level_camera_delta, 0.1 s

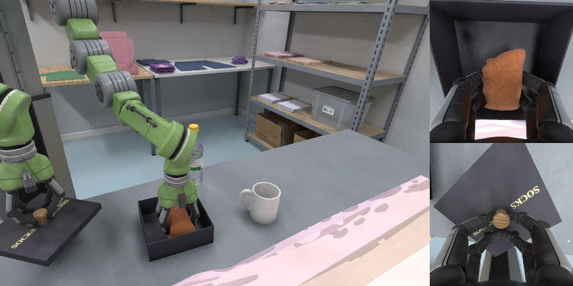R -383 418 450, 0 100 1, -75 0 -66, 14, tips 19 -15 146, 18 15 146, -18 5 145, -18 -5 145. L -81 503 512, -3 100 7, 92 0 39, 21, tips 18 22 146, 18 -15 146, -18 -16 147, -18 15 147. Base. Camera 538, 2 45 89, 100 -3 0

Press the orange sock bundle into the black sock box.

R500500500500500500486t500524487i502464478m500468478r500531478 L502512496493500497499t500500500i500500500m500500500r500500500 B500500500
